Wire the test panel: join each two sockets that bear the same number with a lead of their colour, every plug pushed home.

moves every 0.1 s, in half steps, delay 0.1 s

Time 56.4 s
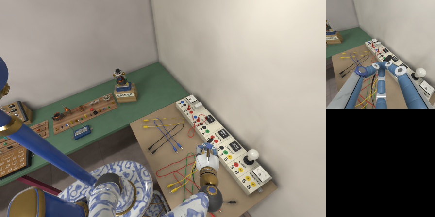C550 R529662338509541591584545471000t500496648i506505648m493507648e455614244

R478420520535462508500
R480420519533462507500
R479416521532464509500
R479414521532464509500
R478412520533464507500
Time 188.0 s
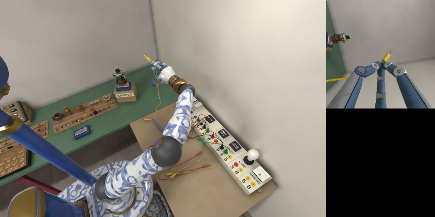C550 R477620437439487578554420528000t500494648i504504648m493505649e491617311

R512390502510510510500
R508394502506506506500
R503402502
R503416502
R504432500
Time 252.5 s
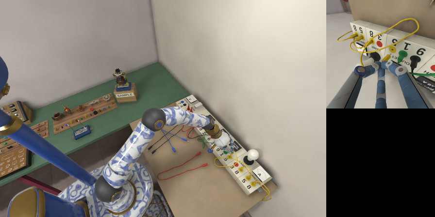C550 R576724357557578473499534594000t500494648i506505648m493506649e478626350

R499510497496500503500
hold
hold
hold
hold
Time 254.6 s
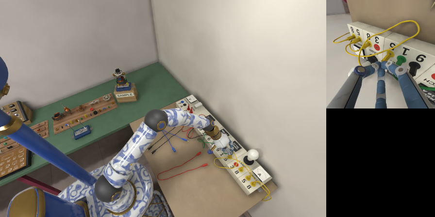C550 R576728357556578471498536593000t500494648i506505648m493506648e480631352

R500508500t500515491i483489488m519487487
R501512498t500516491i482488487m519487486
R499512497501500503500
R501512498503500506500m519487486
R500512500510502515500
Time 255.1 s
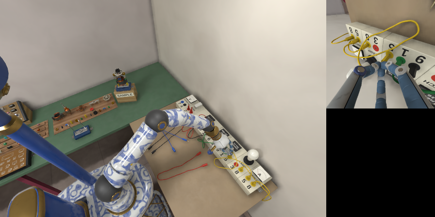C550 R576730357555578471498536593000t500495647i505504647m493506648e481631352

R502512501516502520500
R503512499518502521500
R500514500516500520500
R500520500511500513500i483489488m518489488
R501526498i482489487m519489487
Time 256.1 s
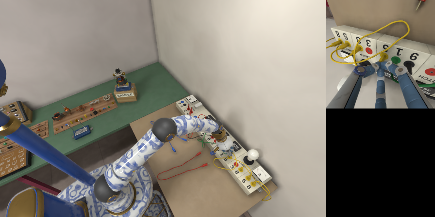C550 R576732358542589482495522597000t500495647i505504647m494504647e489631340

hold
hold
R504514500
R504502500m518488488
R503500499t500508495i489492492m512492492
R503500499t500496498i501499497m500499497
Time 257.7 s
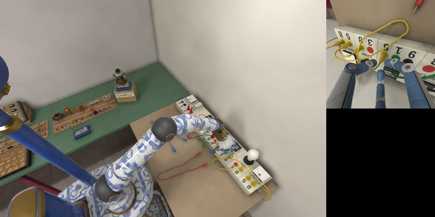C550 R575728358540590482494522597021t500482647i516509647m484509647e488627339

R437442470
R428452460
R429462458
R441474463
R453484469
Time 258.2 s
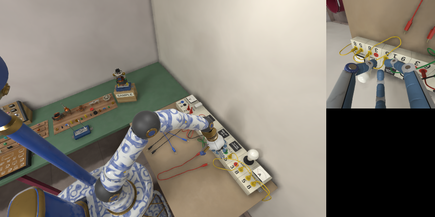C550 R558713349541590483494521598021t500482647i516509647m484509647e473608333

R465488476
R475492484
R489498491
hold
R500500500
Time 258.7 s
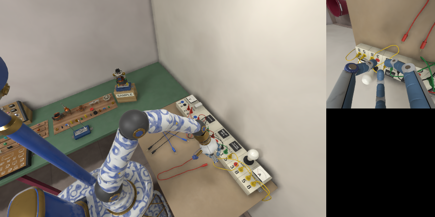C550 R549710344541590483494521598021t500482647i516509647m484509647e467602329

hold
hold
hold
B500502500
B500509500
B500518500
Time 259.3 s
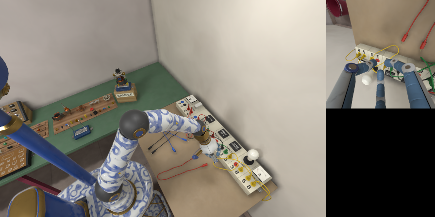C550 R549711344540590483494521598021t500482647i516509647m484509647e467602329

B499528500
B499535501
B499540501
B500544501
B499547500
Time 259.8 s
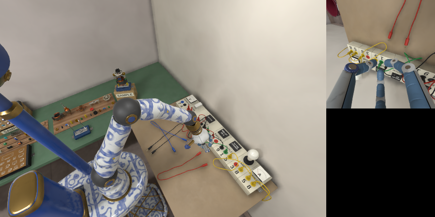C550 R540711360540590483494521597021t500482647i516509647m484509647e459602343

B499547500
B499545501
B500541501
B500535500
B499527500
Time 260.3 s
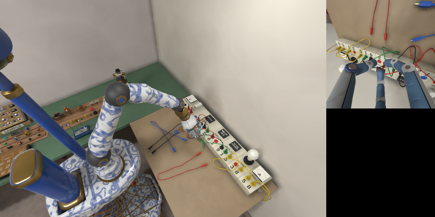C550 R527711384540590483494522597021t500482647i516509647m484509647e445602368

B499518501
B500509500
hold
hold
hold
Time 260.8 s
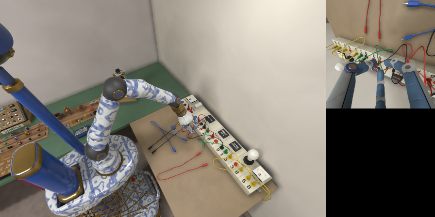C550 R525711388540590483494522597021t500482647i516509647m484509647e442602373

hold
hold
hold
R491470495
R485444490503504499500
R483448472514518499500
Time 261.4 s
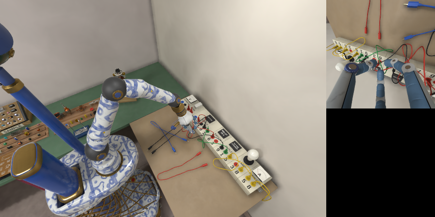C550 R524708388540590483494522597021t500482647i516509647m484509647e441601371

R488472456526532498500
R492492452532540500500
R494504453533542498500
R496512454533542498500
R496514457535542499500
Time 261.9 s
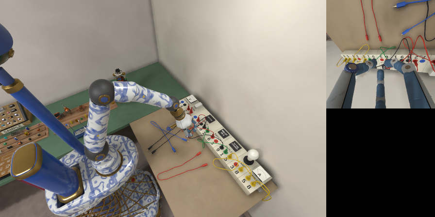C550 R521702377539592493523498597021t500482647i516509647m484509647e435595361

R497516460535542499500
R497518464533542498500
R496518466533542498500
R498518467533542498500
R498520467535542499500
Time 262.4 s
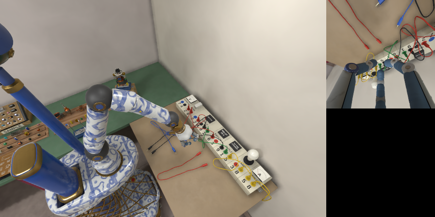C550 R520706367540591507559468574021t500482647i516509647m484509647e435594352

R498520467535542499500
R498520467534542496500
R499522470534542496500
R499524470535542499500
R499524470535542499500
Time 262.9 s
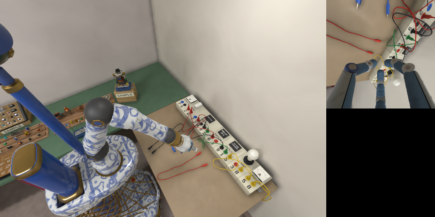C550 R519712358548586517580449531021t500482647i516509647m484509647e439595336

R500524470534542496500
R502526471534542496500
R502530471536542497500
R503532474536542497500e506578387
R505536475534542496500e505588395
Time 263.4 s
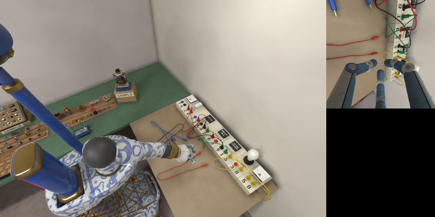C550 R519721350559577523580446474021t500482647i516509647m484509647e443612298

R505540478534542496500
R506544481534542496500
R510550483531540497500
R513554489524530497500
R516552493516520500500
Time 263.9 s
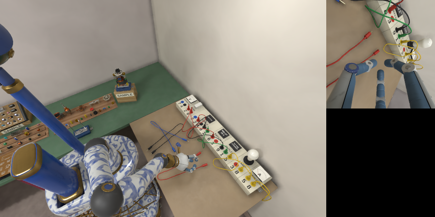C550 R521731345569569521562458434021t500482647i516509647m484509647e444636279

R514544499507510499500
R511536501503504499500
R506522501
R503508499
R500502500
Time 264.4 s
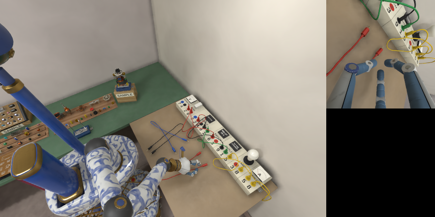C550 R525741344572567520555463425021t500482647i516509647m484509647e447651275

hold
hold
R512512507498496499500
R524526511498494499500e521528507
R527536513500492500500e520536504
R524538511500492500500e519536506
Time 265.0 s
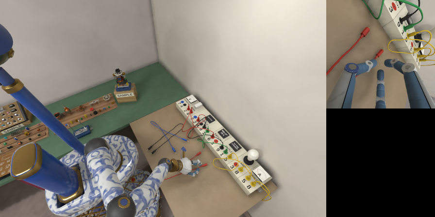C550 R528745345571567521556462427021t500482647i516509647m484509647e450655276

R517536507500494500500e517530507
R510528503e508528502
R503518502e503524499
R502512501t500503500i498499500m503498500
R501508498t500504500i496498500m505497500
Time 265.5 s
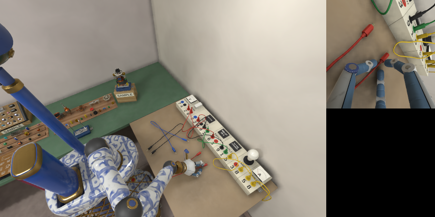C550 R532753347570567524560463429020t500483646i516509647m484509647e453663277

R501508498t500504501
R501508498t500503501i496497500m504497500
R501508498t500503501i496497500m504497500
Rt500503501i496497500m504496500
Rt500503501i495497500m504496500
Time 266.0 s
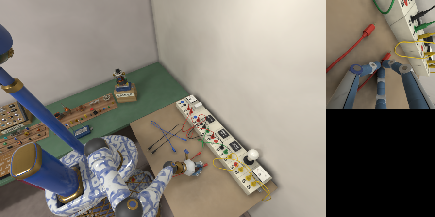C550 R532754347571567524560463429005t500492645i511506647m491507647e453664277

Rt500503501i495498500m504496500
R503506499t500504500i495497499m501497499
Ri494496499
Rt500500499i493496499
R504504497t500499500
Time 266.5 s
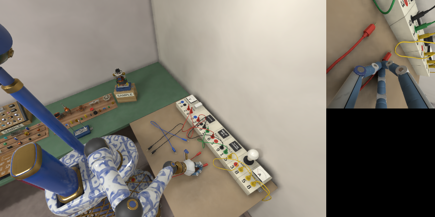C550 R532754347571567524560463429000t500495647i507505649m493507648e453664276

R505498498t500504498i493495495m505494496
R504490500t500508497i490494493m509492495
R507474504
R509460505t500507497i492495495m507494496
R509458505t500505498i494495496m505495497
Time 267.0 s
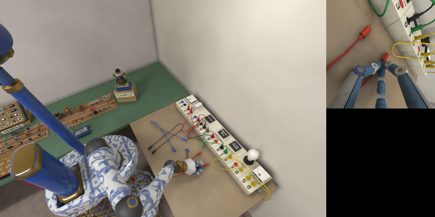C550 R533750347570567524560463429000t500494647i506504648m493506648e454661277

R510460503
R506472501
R503486502m506494496
R502494501t500506497
hold
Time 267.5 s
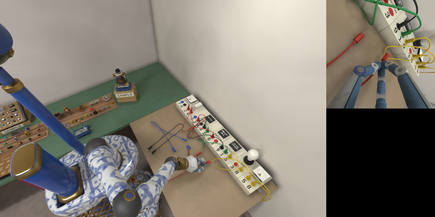C550 R535743348570567524560463429000t500494648i506504648m493506648e454652280

hold
hold
R500478500493494501500e498472508
R501456498484488500500e498434524
R501444498475478500500e498400545
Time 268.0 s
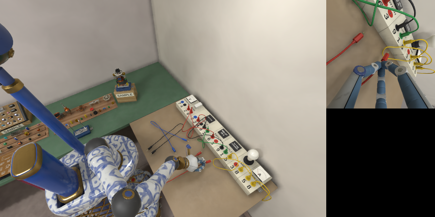C550 R535738348569568523563459434000t500494647i506504648m493506648e454645282

R502442497469470499500e496384564
R502440492464466498500e490380579
R504442489461464501500e486388591
R506446485459464500500i493495495
R509448484457464499500t500507497i492495495m507494496
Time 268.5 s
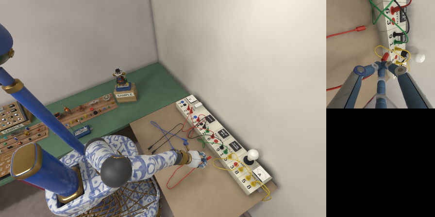C550 R535724345563575520576443470000t500494647i506504648m493506648e452620298

R510452483457464499500t500506497m506494496
R512454482459464500500m507494496
R516458479459464500500t500507497i491494495m508493495
R520460481459464500500t500508496i490493494m509493494
R525464484457464499500m510492494
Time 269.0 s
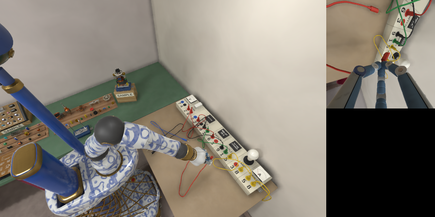C550 R539712340559580511577441522000t500494647i506505648m493506648e448602324

R529468484457464499500t500509496i489493493
R536474488457464499500
R539480492459464500500
R543484496457464499500i489492493
R547488498457464499500m510492493
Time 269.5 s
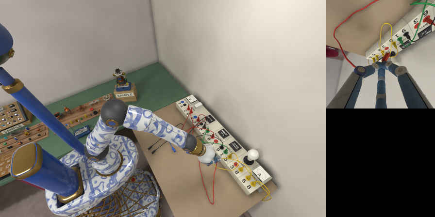C550 R549704336557582499560459568000t500495648i506505648m493506648e449601341

R547492506457464499500t500509495
R550494509458464497500
R550500516460464498500
R549506518460464498500
R550516521458464497500
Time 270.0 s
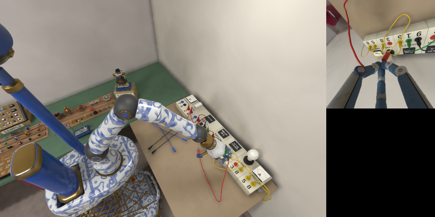C550 R562702339560579488530492595000t500495647i506505648m493506648e456607352

R546528523460466498500
R533554518464470498500
R519576511471474498500
R518578505485486498500
R523568504
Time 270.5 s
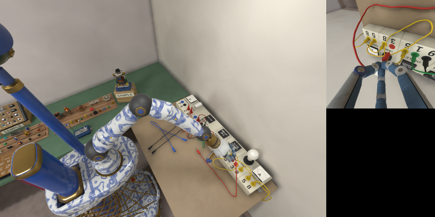C550 R572716343565574481502523597000t500495647i506505648m493506648e466619364

R528542507
R528518507
R519504506t500507497i490493494m509492495
R510500503t500505497i493494495m506494496
R503498499i493495496
